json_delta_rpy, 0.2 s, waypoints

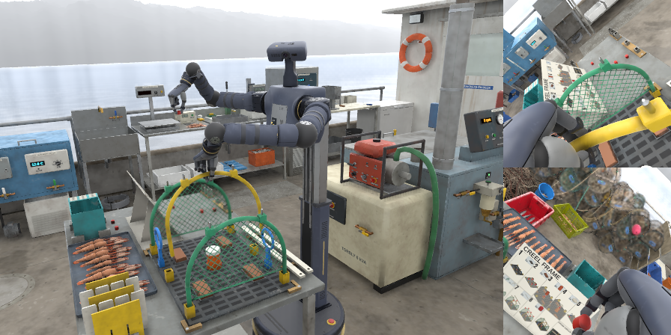R 501 -318 574, 0 0 -100, 100 9 0, 5, tips 15 33 125, 15 61 125, 7 45 64, -10 42 57, -22 41 52. L 589 228 389, 1 0 -100, 3 100 0, 0, tips 18 -50 121, 22 -60 127, 4 -55 125, -10 -40 66, -21 -39 59. Base. Camera 1111 1445 829, -48 -83 -29, -86 51 -3

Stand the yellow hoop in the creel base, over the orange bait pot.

{"right": {"position": {"x": 0.4, "y": -0.8, "z": -0.4}, "rotation": {"roll": 0.0, "pitch": 0.1, "yaw": 0.0}, "grip": 0.00, "thumb": {"thumb_x": -0.1, "thumb_y": 6.6, "thumb_z": -2.5}, "index": {"index_x": 0.9, "index_y": -7.3, "index_z": -2.1}, "middle": {"middle_x": 0.0, "middle_y": 0.0, "middle_z": -0.1}, "ring": {"ring_x": -0.1, "ring_y": 0.2, "ring_z": -0.3}, "little": {"little_x": 0.8, "little_y": -0.9, "little_z": 0.6}}, "left": {"position": {"x": 0.8, "y": 1.8, "z": -24.5}, "rotation": {"roll": 0.0, "pitch": -0.1, "yaw": 0.0}, "thumb": {"thumb_x": 0.6, "thumb_y": -3.6, "thumb_z": -1.2}, "index": {"index_x": -0.7, "index_y": 3.5, "index_z": -0.9}, "middle": {"middle_x": -0.6, "middle_y": 0.7, "middle_z": -0.4}, "ring": {"ring_x": -0.1, "ring_y": -0.6, "ring_z": -0.6}, "little": {"little_x": 0.1, "little_y": -0.5, "little_z": -0.2}}, "base": {"forward": 0.1, "left": 0.0, "turn_left": 0.0}}
